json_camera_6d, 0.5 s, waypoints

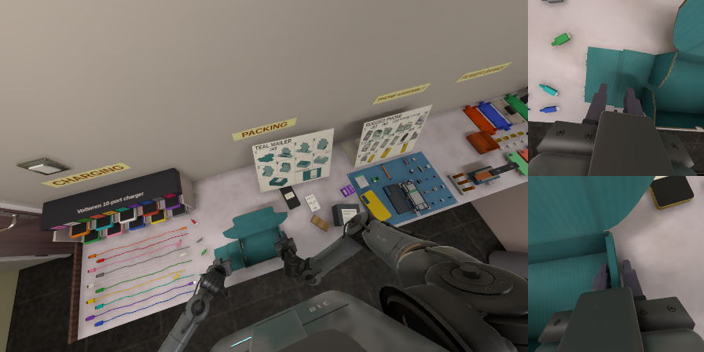R 87 309 921, -14 -28 95, 95 -30 5, 24. L -184 405 831, 0 11 99, 96 -28 3, 30. Base. Head -20 69. Camera 1848, 0 -36 -93
{"right": {"position": [0.087, 0.309, 0.921], "rotation": [-0.275, -0.909, -0.313, 0.951, -0.305, 0.050], "gripper": 0.024}, "left": {"position": [-0.184, 0.405, 0.831], "rotation": [-0.283, -0.953, 0.104, 0.959, -0.281, 0.032], "gripper": 0.030}, "base": [0.000, 0.000, 0.000], "head": [-0.350, 1.200]}

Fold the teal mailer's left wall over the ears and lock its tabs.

{"right": {"position": [0.089, 0.313, 0.928], "rotation": [-0.271, -0.902, -0.337, 0.952, -0.303, 0.045], "gripper": 0.024}, "left": {"position": [-0.237, 0.435, 0.874], "rotation": [-0.295, -0.891, 0.345, 0.951, -0.307, 0.021], "gripper": 0.030}, "base": [0.000, 0.000, 0.000], "head": [-0.351, 1.200]}
